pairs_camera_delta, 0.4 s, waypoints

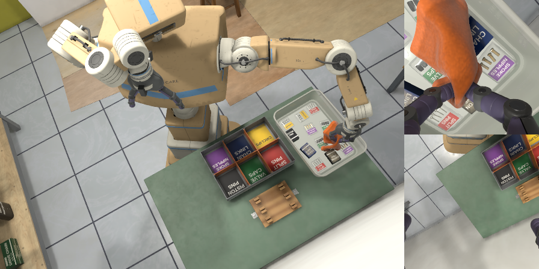R -133 -87 947, 12 45 88, 99 5 -16, 126, tips 0 -74 146, 0 74 147. L 584 26 1375, 14 37 92, 94 23 -24, 2, tips 0 -2 145, 0 -21 146. Base. Camera 1440, -13 -37 -92

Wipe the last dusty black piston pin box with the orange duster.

R: position x=+1 y=+1 z=+0 | L: position x=-13 y=+56 z=+19 rotation rx=+0.1 ry=-0.2 rz=+0.0 grip=-2 thumb thumb_x=+0 thumb_y=-13 thumb_z=-7 index index_x=+0 index_y=+21 index_z=-8 | base forward=+0 left=+0 turn_left=+0.0
